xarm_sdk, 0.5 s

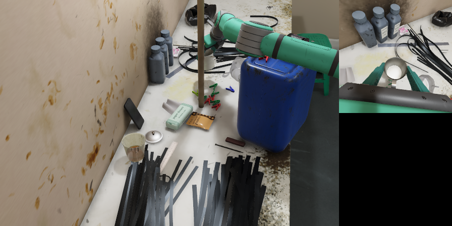R 718 -539 165, 35 -40 -85, -65 -75 8, 74. Camera 447 1080 1141, 22 -75 -63, -97 -24 -5
arm.set_servo_cartesian([717.6, -539.0, 164.6, 174.6, -31.7, -38.1])
arm.set_gripper_position(492)

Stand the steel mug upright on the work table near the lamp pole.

arm.set_servo_cartesian([778.3, -543.7, 127.2, 180.9, -38.8, -38.3])
arm.set_gripper_position(428)
